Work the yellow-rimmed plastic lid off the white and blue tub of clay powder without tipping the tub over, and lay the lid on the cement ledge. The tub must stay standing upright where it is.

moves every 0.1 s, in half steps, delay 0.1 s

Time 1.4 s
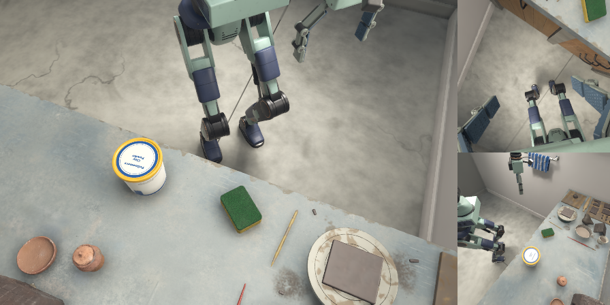C561 R553625383500600500409500459138e516531459

hold
R489500495498504499500
R469500489497510501500
R444502479494516501500
R424504470492522502500
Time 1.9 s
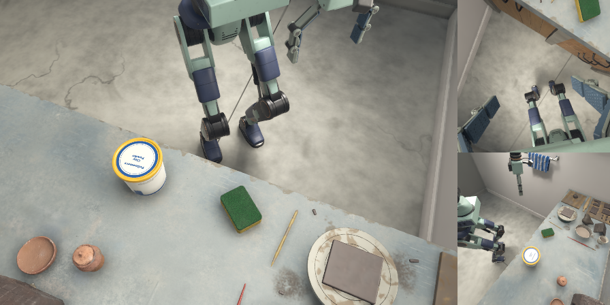C561 R548625381500600499407499464138e515531459

R408506464489528502500
R400508461486530503500
R400508461486530503500
R399510463489530502500
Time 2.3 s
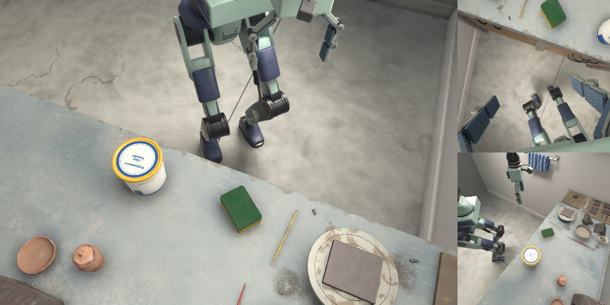C561 R531626374498600491402496481138e511530461

R401514464489530502500
R404516464488530504500
R404516464488530504500
R400518461488530504500
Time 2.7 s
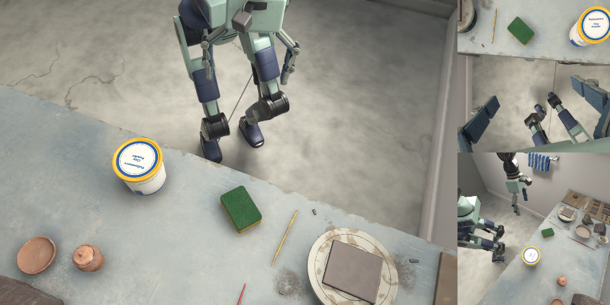C561 R507630364493598483400494508138e509530459

R402520463488530504500
R404520464486530503500
R402522463486530503500
R405526465488530504500
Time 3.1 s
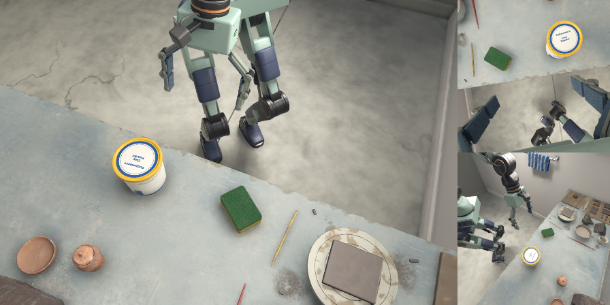C561 R485634356487596476405495531138e507532453

R408530464488530504500
R408532462486530503500
R412538462486528503500
R418544464489528502500
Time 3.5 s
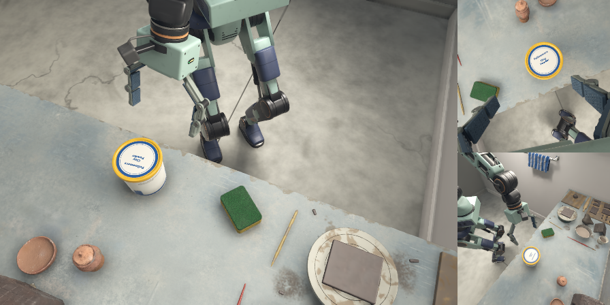C561 R464641348479594472415497552138e505536443

R436544469491524503500
R461538479492518502500
R483524489494510501500
R496508495
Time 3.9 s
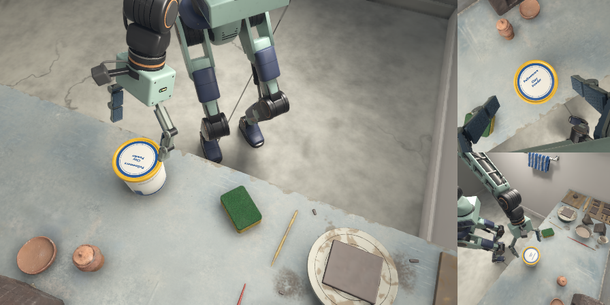C561 R452650342474592470425500566138e503542432

hold
hold
R500504500
R493518496
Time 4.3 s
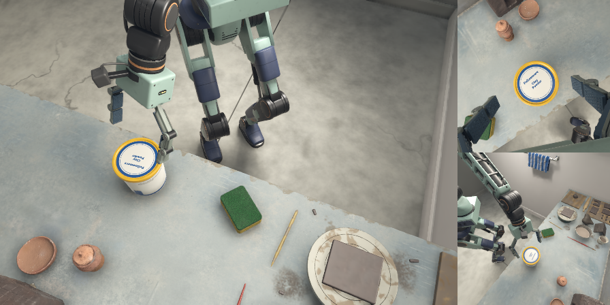C561 R452650341473591469425500566138e504542431

R485534490
R480548484
R481552482
R486540485
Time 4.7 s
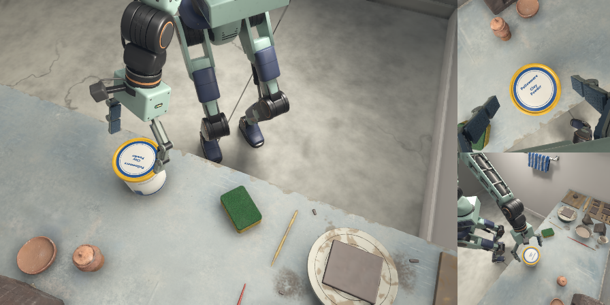C561 R449659339474592470425500566138e502546426

R493524493
R498510496
hold
hold
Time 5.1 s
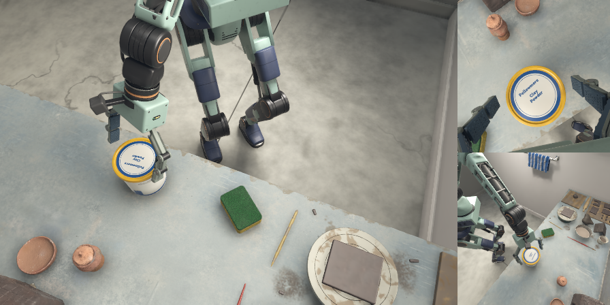C561 R447664337473592470425500566138e500550422

R500500500500500500471
hold
hold
hold
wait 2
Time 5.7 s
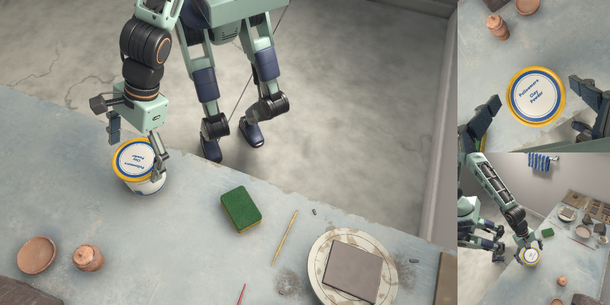C561 R447664337473591470425500566127e500550422

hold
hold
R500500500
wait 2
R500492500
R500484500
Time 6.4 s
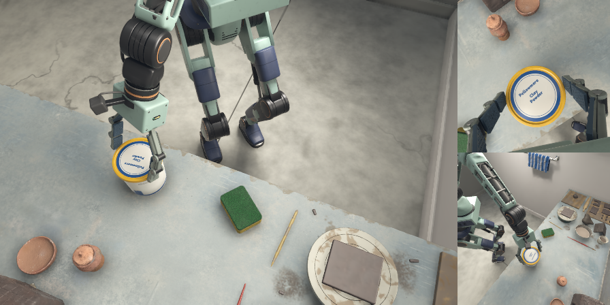C561 R447663337473591470425500566113e500550422

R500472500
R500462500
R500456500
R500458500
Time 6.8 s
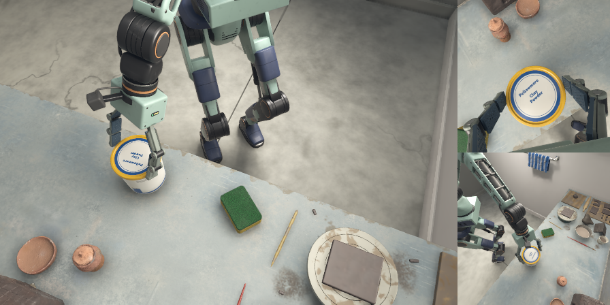C561 R447659337474592470425500566114e500548424

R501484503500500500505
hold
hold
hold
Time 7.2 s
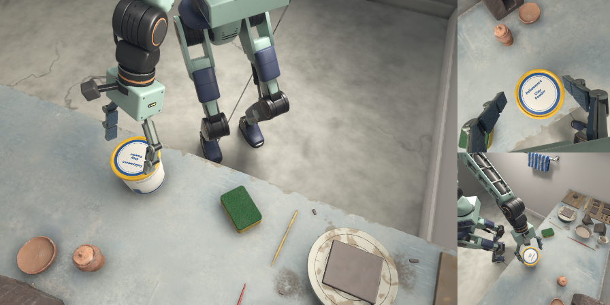C561 R447654337473591469425500566115e500546426

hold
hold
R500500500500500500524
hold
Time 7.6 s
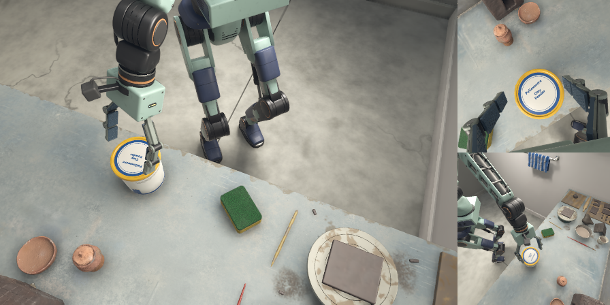C561 R447654337473591469425500566111e500546426

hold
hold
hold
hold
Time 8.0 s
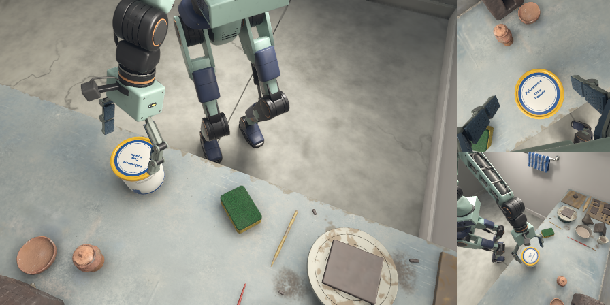C561 R447654337473591469425500566138e500546426

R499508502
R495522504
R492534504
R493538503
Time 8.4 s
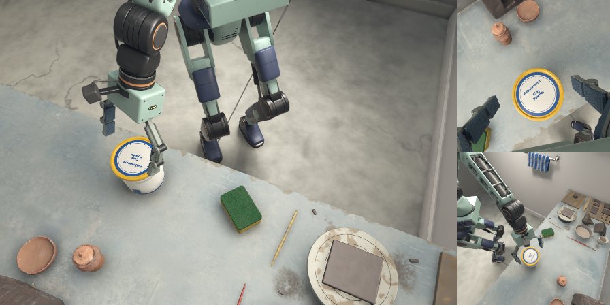C561 R446658338473591469425500566138e500547425

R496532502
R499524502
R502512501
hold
